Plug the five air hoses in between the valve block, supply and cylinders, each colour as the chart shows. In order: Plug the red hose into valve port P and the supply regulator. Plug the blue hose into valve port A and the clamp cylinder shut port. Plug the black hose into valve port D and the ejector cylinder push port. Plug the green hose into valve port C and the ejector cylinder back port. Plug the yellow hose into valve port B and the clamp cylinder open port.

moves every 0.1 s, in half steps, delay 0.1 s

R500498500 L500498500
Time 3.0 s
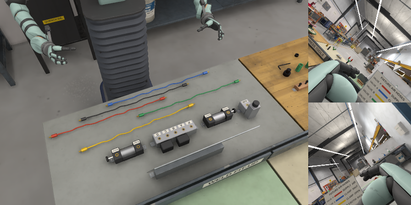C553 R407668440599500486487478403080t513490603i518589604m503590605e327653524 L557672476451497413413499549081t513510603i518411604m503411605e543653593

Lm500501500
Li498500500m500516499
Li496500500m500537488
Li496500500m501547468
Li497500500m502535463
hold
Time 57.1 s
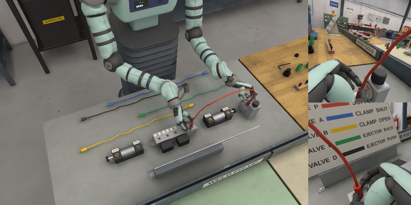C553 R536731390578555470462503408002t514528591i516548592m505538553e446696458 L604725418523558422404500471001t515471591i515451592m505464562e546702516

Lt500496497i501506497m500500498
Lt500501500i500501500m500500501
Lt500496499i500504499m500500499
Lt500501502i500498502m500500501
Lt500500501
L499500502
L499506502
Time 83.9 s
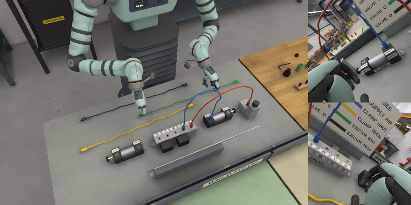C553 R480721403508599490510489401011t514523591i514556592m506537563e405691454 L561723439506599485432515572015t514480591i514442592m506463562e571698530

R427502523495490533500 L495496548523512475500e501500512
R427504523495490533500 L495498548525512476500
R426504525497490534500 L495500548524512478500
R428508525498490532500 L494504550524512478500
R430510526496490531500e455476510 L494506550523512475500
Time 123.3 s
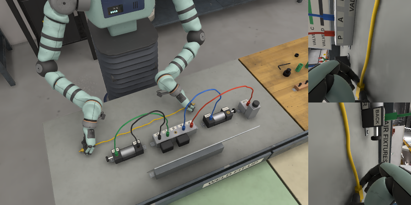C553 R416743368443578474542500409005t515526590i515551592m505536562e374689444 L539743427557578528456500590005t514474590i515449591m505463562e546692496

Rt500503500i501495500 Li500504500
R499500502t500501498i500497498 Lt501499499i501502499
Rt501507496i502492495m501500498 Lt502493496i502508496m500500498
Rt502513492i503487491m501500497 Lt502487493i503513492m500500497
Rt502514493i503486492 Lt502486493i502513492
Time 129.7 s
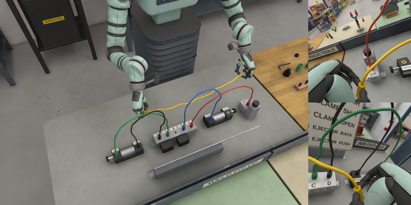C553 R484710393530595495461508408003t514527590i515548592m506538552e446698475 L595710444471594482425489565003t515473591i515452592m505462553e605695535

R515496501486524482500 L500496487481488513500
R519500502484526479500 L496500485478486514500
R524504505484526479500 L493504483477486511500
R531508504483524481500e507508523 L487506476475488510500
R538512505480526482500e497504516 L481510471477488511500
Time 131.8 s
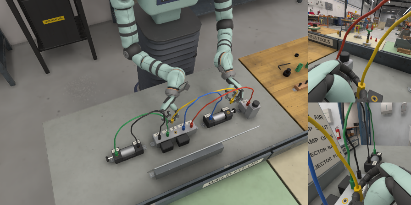C553 R513723391535563431411501455003t516527590i515548592m506538552e466702483 L582724417468563429408496538003t516473591i515452591m505462553e589700530

hold
hold
R509500476 L492500474498500499500e511488468
R518504453 L484506450e507482444
R517508455499502502500i502492495 L487510454498498499500e495486451
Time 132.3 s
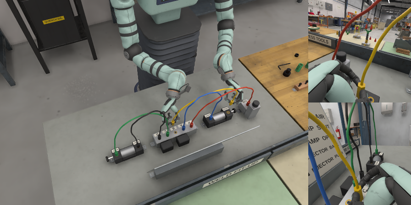C553 R515724387535563431411501455003t516527590i515548592m506538552e467701481 L581724413469562428408497538003t516473591i515452591m505462553e590699527

R511510472t501509496i502491494 L490510471
R504504491t501511495i502489493 L494504490
Rt500508497i501492496 L497496501
Lt500484491
Rt500510496i500491495
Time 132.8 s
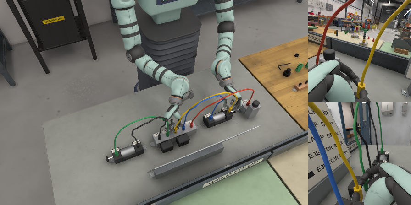C553 R517726381534563430410500456003t515527590i517548592m506538552e471699475 L579726407469562428407497537003t516473591i515452591m505462553e589697520

R500498500t501508496i501492495
hold
R501496503 L499498502
R504498502 L499502502
R504498502 L499504502
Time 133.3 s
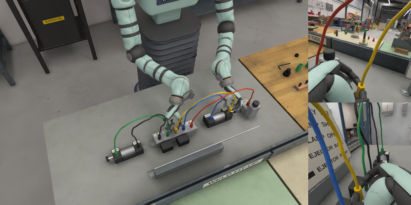C553 R517726381534563430410500456003t515527591i515548592m506538552e471698475 L580727407469562428407497537003t514472591i515452592m505462553e589697520

L500502500
R499498502 L499502502
R499500502 L499504502
R499502502 L498506504
R499506502 L496508503
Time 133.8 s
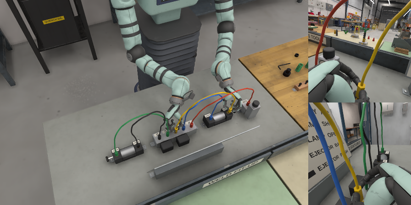C553 R517727381534563430410500456003t515527590i515548592m506538552e471698475 L580728407469562428407498537003t514472590i515452591m505462553e589697520

R499508502 L496510503
R500508504 L496510503
R500508504t500509496i502491495 L496508503
R501506503t499511495i502489494
Rt499512495i502487493
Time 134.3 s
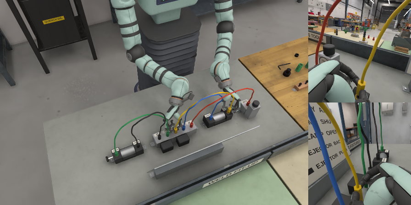C553 R517728382534563430410500456003t517528590i516548592m506538552e471698475 L579729408469562428407498537003t515472590i515451592m505462553e588697520

Rt499513494i502486492 L500500500
Rt500515492i502485490
R502504501t500516491i503483489 L500500500
R501508503 L500504500
R503512504 L500510500
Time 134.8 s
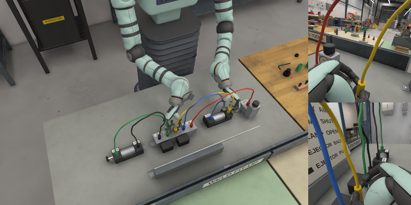C553 R517729382534563430410500455002t516528591i515549592m506538552e471699475 L579730408469562428407497537003t515472590i515451592m505462553e588697520

R504514502 L502514501
R504516502 L500514500
R502518501 L500516500
R503518499 L500514500
L500508500
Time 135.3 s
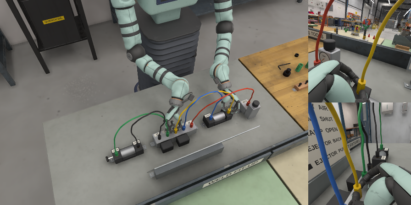C553 R517731383534563430410499456002t516528590i515549593m506538552e472698475 L579733408469562428407497537003t515473590i515451591m505462553e587697520

hold
L500508500
hold
Lt500485492i503515490
hold
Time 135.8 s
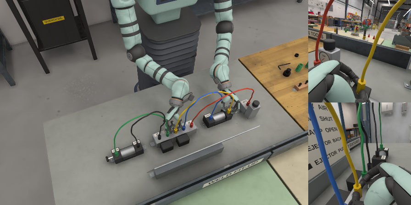C553 R517731383534563430410499456002t516528590i515549593m506538552e472698475 L579733408469562428407498537003t515472590i515451591m505462553e587697520

Rt501515492i504483489 Lt500486493i503514491
R503504499t500508497i501491496 L500504500t500493497i501507496
R501500498500498500500t500499500i500499500 L500500500500500500500t499500500i499500500
R500498500i500501500 L500498500t500501500i500499500
Rt500498500i500502500 Lt500502500i500498500
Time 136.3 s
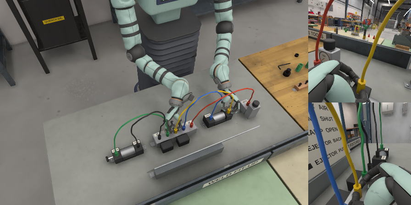C553 R517731383534563430411499455003t516528590i515549593m506538552e471699475 L579733408469562428407498537004t515473590i516451591m505462553e587698520

R498498504t500497500i500503500 L502498505t500502500i500497500
R496496509t500495501i500505500 L504496511t500504501i500496500
R490492522t500495501 L507492523t499507500i499491501m500501504e515502520
R481488540t500499500i499503500 L510488538i498491501m500502506e520506536
R471482561t499501499i499502499m500499504e465518550 L513482562t499502500i499495500m500501506e521510559
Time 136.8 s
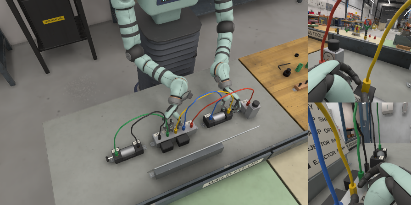C553 R516730386534563430411499455010t516523591i515554593m506538552e470700478 L580732411469562428407498537013t515480590i515444591m505463555e588698523

R463476582i500500499m500499505e456518568 L510476585i499499500m500500505e519512580
R462476579t499501500m500500505e460514570 L504474584t500498500i500501500m500499504e516510578
R470478563m500500505e471508555 L500478564
R482486538m500500505e484504532 L498488537
Re495502511 L498494513
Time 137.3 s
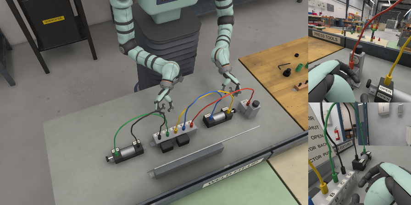C553 R507725404535563430411499455008t515525590i515554592m506537559e460704495 L582727430469562428407498537015t514479590i514442592m505463562e593701541

hold
hold
hold
hold
hold
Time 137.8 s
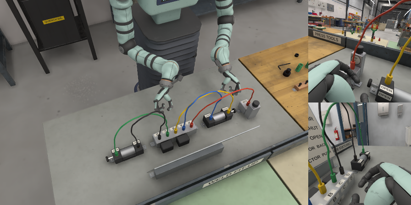C553 R507725405534563430411499455008t515525591i515554592m506537562e459704496 L582727431469562428407498537014t515479590i514442592m505463562e593701543

R498498504 L496498503
Rm500500501
L499496502
hold
hold
R493488519t499497500i499503500 L491488518t499504500i499496500
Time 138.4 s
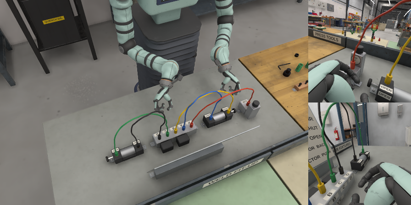C553 R507725405534563430411499455008t515525591i515554592m506537562e459704497 L582727431469562428407497537014t515479590i514442592m505463562e593701543

R485476535t499491501i499509500 L485476537t499509501i499491500
R478466551t498486500i498514499 L478466551t499510501i499488501
R473460560t499487502i499513501e477498549 L473460560t499509501e487502549
R472458564t499491501e474496550 L472458564t499506501e488500552
R475460561e476494551 L472462562e486498553
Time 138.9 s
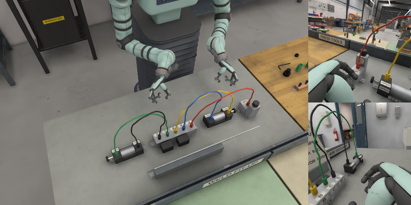C553 R502717417535563430411499455029t513511592i513569592m506537563e455704506 L577719443469562428407498537031t513490592i513430592m505463562e590702552

R478468550e482494542 L478468550
R484476534e488494530 L484476534
R493486519e495496515 L491486518
Re498498504
hold
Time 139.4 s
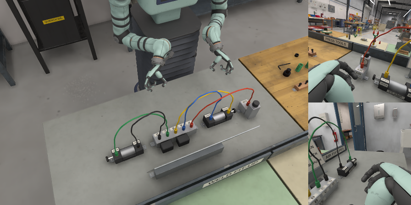C553 R498711427535563430411499455033t513508592i513570593m506537563e450703516 L573713453469562428407498537034t513492592i513429593m505463562e587701562

hold
R497498501
hold
hold
hold
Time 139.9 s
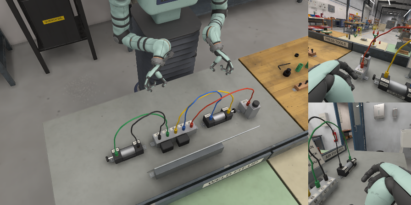C553 R498711427534563430411499455033t513508592i513570593m506537563e450703516 L573713453469562428407497537034t513492592i513429593m505463562e587701562

hold
hold
hold
hold
hold
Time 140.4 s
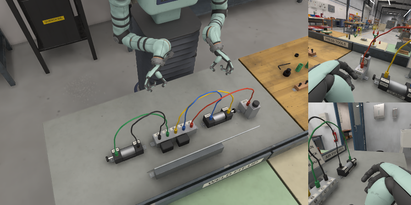C553 R498711427534563430411499455033t513508592i513570593m506537563e450703516 L573713453469562428407497537034t513492592i513429593m505463562e587701562

done
